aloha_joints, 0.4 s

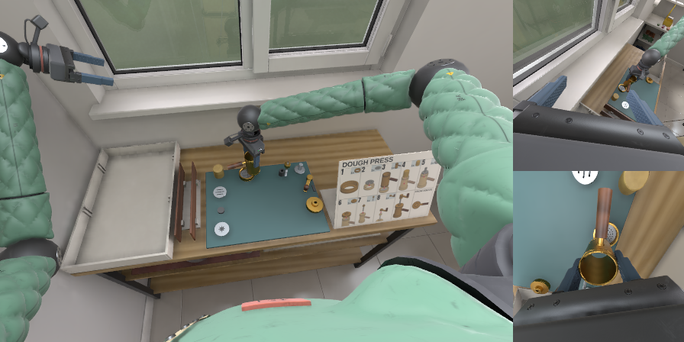R joints 76 40 -105 104 -107 70 -43, 712 -150 138, -1 0 -100, 94 34 -1, 57. L joints 39 24 -4 97 -101 93 -43, 867 253 484, 28 -81 -51, -95 -31 -2, 110. Torso joints 919. Camera 140 -19 850, 58 -15 -80, -25 -97 0
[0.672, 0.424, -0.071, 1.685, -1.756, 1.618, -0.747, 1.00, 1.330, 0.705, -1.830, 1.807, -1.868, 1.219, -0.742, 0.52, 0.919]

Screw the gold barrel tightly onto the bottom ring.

[0.669, 0.424, -0.070, 1.688, -1.756, 1.617, -0.747, 1.00, 1.347, 0.636, -1.858, 1.725, -1.841, 1.184, -1.134, 0.43, 0.921]
